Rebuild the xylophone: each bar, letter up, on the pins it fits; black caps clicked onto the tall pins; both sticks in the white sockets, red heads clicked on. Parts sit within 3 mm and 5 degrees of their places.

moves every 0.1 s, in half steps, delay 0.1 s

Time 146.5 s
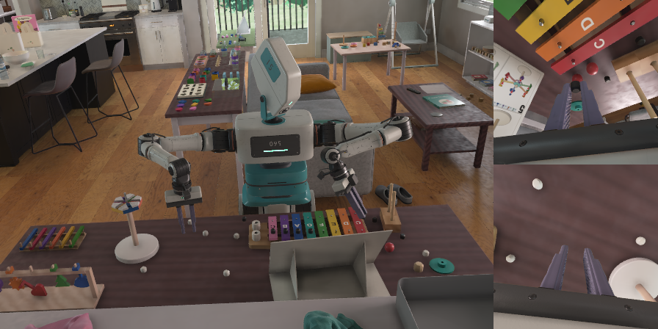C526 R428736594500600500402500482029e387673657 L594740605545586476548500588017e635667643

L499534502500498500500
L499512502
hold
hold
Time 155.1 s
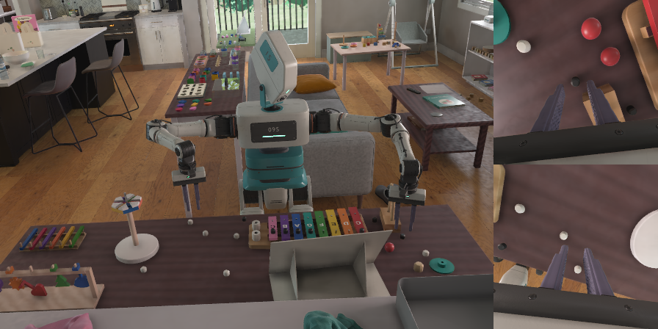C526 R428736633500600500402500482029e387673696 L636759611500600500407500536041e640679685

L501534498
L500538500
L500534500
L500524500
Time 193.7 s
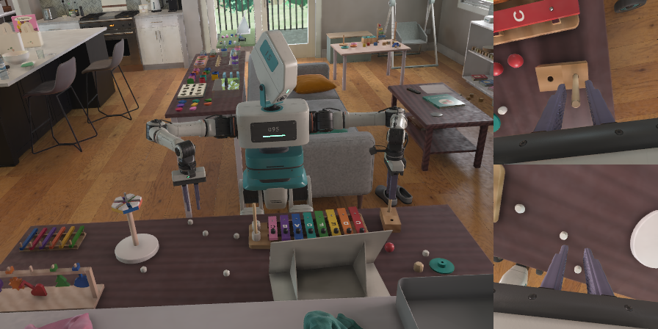C526 R428736633500600500402500482029e387673696 L632741643500600500505500600035e653683715

L500500500
hold
L500500500500500500465
hold
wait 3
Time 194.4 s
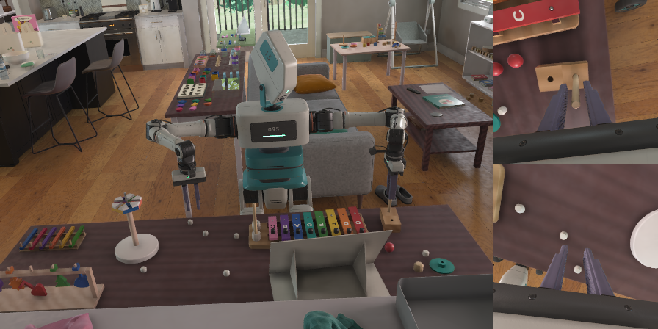C526 R428736633500600500402500482029e387673696 L632741643500600500505500600018e653683715

hold
L500496500
L500482500
L498462499
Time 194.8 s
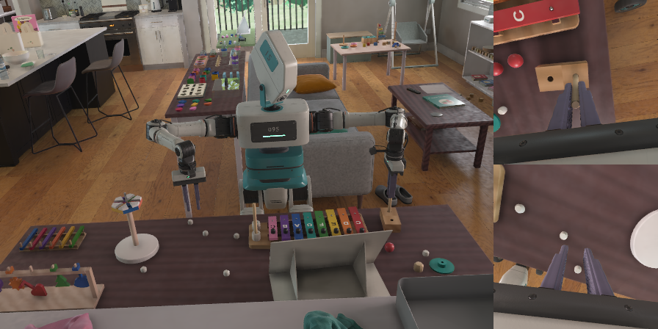C526 R428736633500600500402500482029e387673696 L632740643500600500505500600011e653683715

L498436499
L491414500e494474486
L462416498e491466475
L430430494e486462463
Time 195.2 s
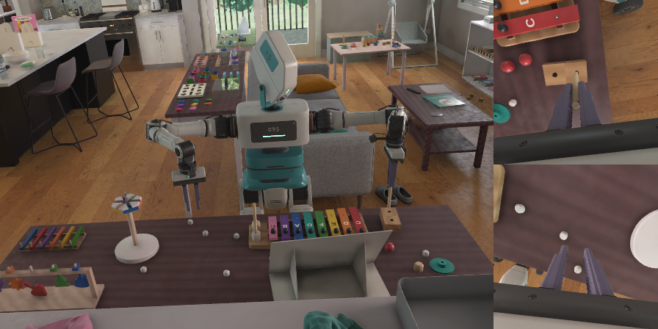C526 R428736633500600500402500482029e387673696 L630725643500600500505500600011e652679713

L408456494e482464457
L396476494e479466455
L393490493e475468453
L391496492e471470448
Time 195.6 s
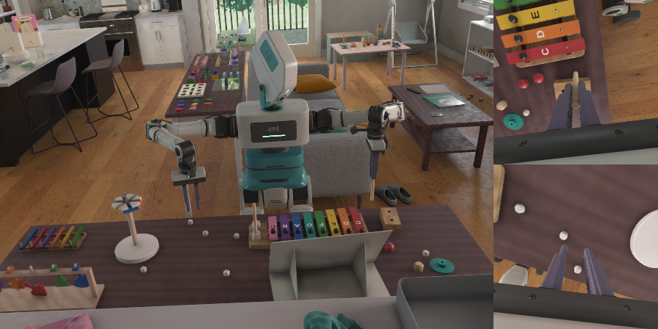C526 R428736633500600500402500482029e387672696 L609716642501600500505500600011e648671703

L391498492e466468445
L391500492e460468444
L391500492e453468443
L391500492e447470442
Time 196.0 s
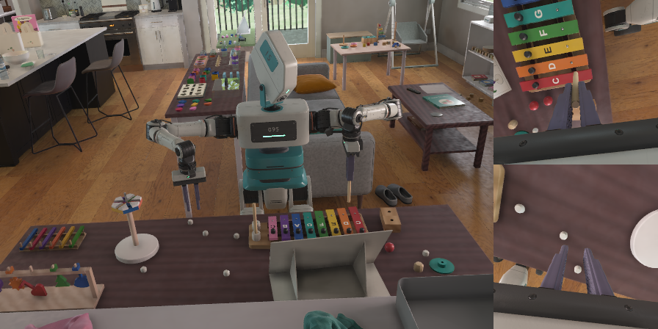C526 R428736633500600500402500482029e387673696 L585716640501600500505500600011e640664691

L390500493e441472441
L391500492e434472444
L391498492e429474446
L391498492e423478450
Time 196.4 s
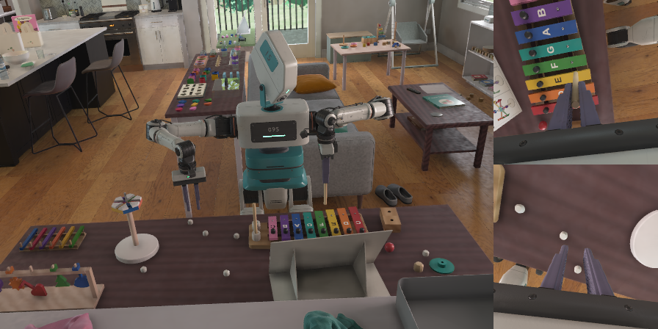C526 R428736633500600500402500482029e387673696 L560716638501600501505499600011e626657677

L391500492e418480454
L391500492e415484459
L391500492e411488463
L391500492e407492471
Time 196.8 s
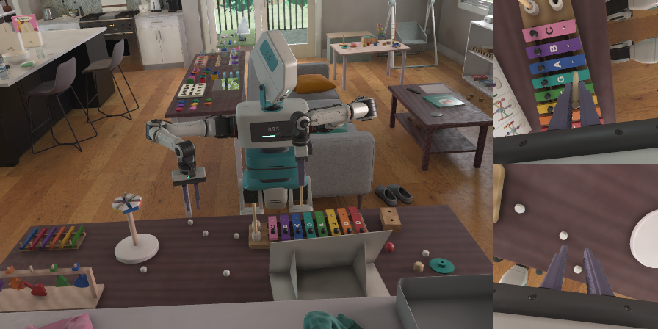C526 R428736633500600500402500482029e387672696 L536715636501600501505499600011e607652666

L393500493e404494476
L393500493e403498482
L393506493e403506487
L394516491e400512492
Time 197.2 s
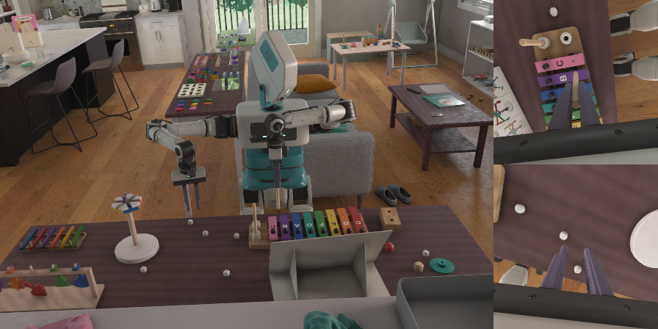C526 R428736633500600500402500482029e387672696 L511716634500600501505499600011e584651660

L403530491
L420544493
L451546494
L480538496
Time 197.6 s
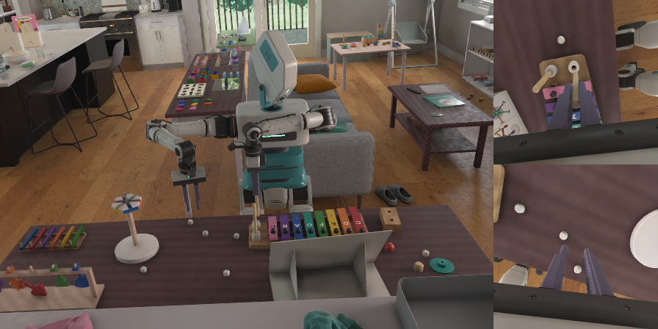C526 R428736633500600500402500482029e387672696 L492723633501600501506499600011e563656659

L496522498
hold
hold
L501500498
hold
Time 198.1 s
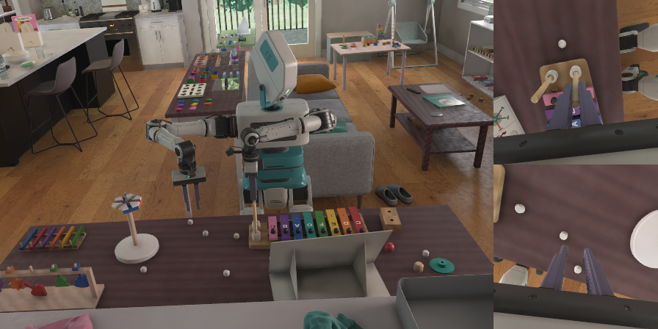C526 R428736633500600500402500482029e387672696 L490727633500600500505500600011e561659658

L500502500
L502512501
L503524499
L501532498e504508497
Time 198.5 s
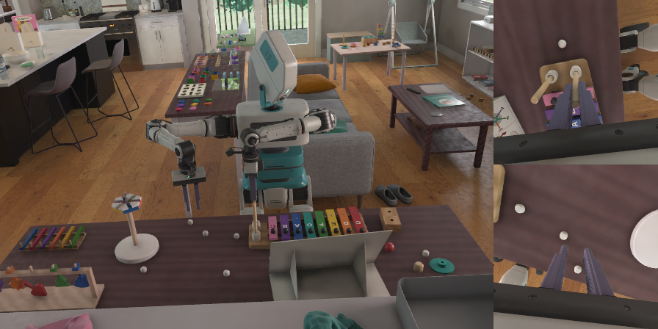C526 R428736633500600500402500482029e387672696 L490728633500600500505500600011e561659658

L500534500499500502500
L500532500
L500528500
L500516500
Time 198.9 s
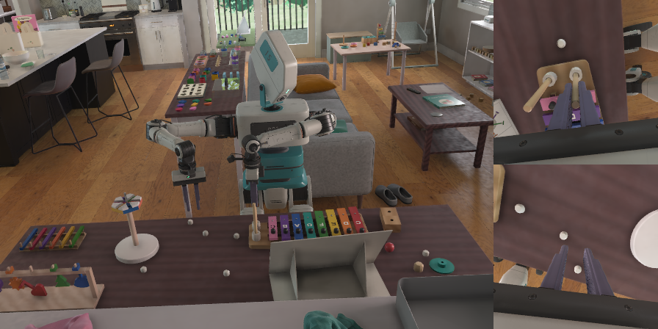C526 R428736633500600500402500482029e387673696 L491736632499600500505500600011e562662657

hold
hold
L501502498500500500521
hold
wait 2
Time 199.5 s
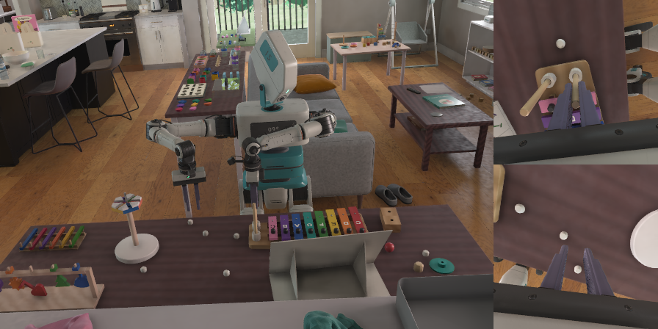C526 R428736633500600500402500482029e387673696 L491737633499600500505500600011e562663656

hold
hold
L500490500
L500474500
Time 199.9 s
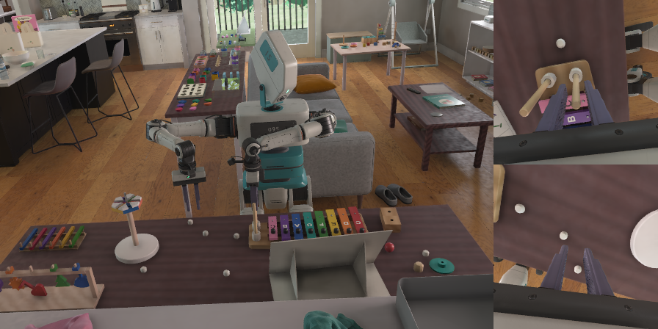C526 R428736633500600500402500482029e387673696 L491738632499600500505500600032e562663656

L498450499
L500424500e494464515
L509410500500502500500e504456518
L525408495500506500500e515460515
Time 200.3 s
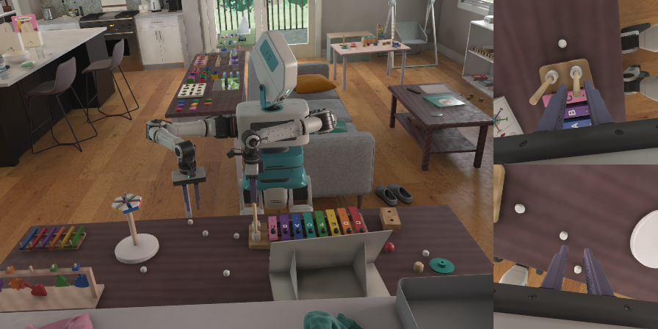C526 R428736633500600500402500482029e387673696 L491727632499600500505500600032e562658658

L554432488501510498524e542472507
L584470484501510498500e572486498
L600500479500510500500e591500495
L603518478500510500500e595510496
